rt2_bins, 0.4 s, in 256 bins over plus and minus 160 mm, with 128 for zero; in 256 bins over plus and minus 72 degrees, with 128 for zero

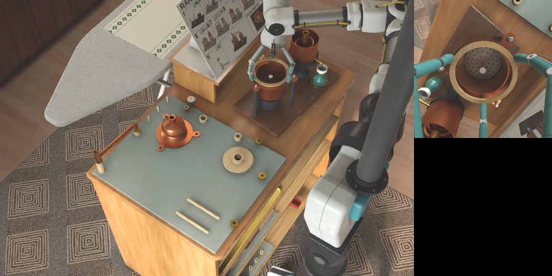R 481 -473 176, 0 0 -100, 100 0 0, 127, tips 0 -68 199, 60 36 200, -61 36 200. Base. Camera -146 678 1615, 37 -45 -81, -81 -58 -4

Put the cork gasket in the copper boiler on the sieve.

0 126 130 123 129 127 128 92 128 128 128 128 128 128 128 128 128 128 128 128
